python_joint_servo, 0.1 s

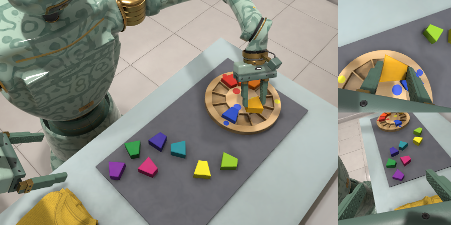R joints 72 54 -12 124 -100 112 -56, 444 -187 1012, 8 77 -63, 100 -6 5, 110. L joints 101 79 -75 111 112 -77 23, 578 362 871, 46 -27 -84, -50 -86 0, 43. Torso joints 140. Base. Camera 825 -171 1600, -43 36 -83, 64 77 0
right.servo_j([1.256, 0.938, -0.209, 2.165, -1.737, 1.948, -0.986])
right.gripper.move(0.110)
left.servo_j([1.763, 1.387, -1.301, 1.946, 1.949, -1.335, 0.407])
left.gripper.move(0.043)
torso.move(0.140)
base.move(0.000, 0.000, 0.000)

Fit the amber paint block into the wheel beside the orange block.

right.servo_j([1.257, 0.938, -0.210, 2.165, -1.738, 1.948, -0.986])
left.servo_j([1.735, 1.511, -1.286, 1.937, 1.974, -1.315, 0.372])
left.gripper.move(0.035)
base.move(0.000, 0.000, -0.001)
